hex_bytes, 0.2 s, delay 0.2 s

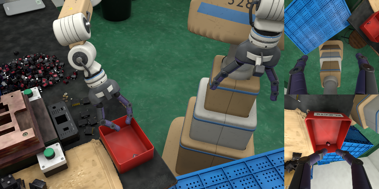R -60 612 495, 42 86 -30, 82 -21 54, 21, tips 0 -19 146, 0 18 146. L 260 457 477, 0 100 0, -96 0 27, 126, tips 0 75 146, 0 -74 147. Camera 726, 0 70 71, 100 0 0

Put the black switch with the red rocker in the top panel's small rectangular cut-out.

7197BE84C820878631D45800800800800800800800801800800800801000800800800800800800
